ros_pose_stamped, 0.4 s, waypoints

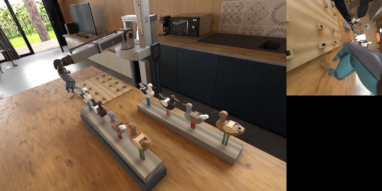R 791 130 971, 43 20 -88, -35 93 4, 10, tips 15 27 122, 15 68 123, 6 36 87, -9 31 78, -18 32 70. Base. Camera 1129 1298 1541, -58 -61 -54, -67 73 -11
pose: {position: {x: 0.7912, y: 0.1300, z: 0.9711}, orientation: {x: -0.169, y: 0.954, z: 0.065, w: 0.238}}
gripper: {position: 0.0103}
thumb: {thumb_x: 0.0148, thumb_y: 0.0269, thumb_z: 0.1218}
index: {index_x: 0.0151, index_y: 0.0679, index_z: 0.1229}
middle: {middle_x: 0.0058, middle_y: 0.0363, middle_z: 0.0866}
ring: {ring_x: -0.0091, ring_y: 0.0312, ring_z: 0.0784}
little: {little_x: -0.0185, little_y: 0.0319, little_z: 0.0699}
base: {forward: 0.0000, left: 0.0000, turn_left: 0.000}

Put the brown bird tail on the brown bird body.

pose: {position: {x: 0.7882, y: 0.1277, z: 0.9731}, orientation: {x: 0.039, y: 0.986, z: 0.012, w: 0.161}}
gripper: {position: 0.0104}
thumb: {thumb_x: 0.0155, thumb_y: 0.0262, thumb_z: 0.1217}
index: {index_x: 0.0150, index_y: 0.0678, index_z: 0.1232}
middle: {middle_x: 0.0057, middle_y: 0.0364, middle_z: 0.0868}
ring: {ring_x: -0.0092, ring_y: 0.0312, ring_z: 0.0781}
little: {little_x: -0.0180, little_y: 0.0321, little_z: 0.0700}
base: {forward: 0.0000, left: -0.0001, turn_left: 0.000}
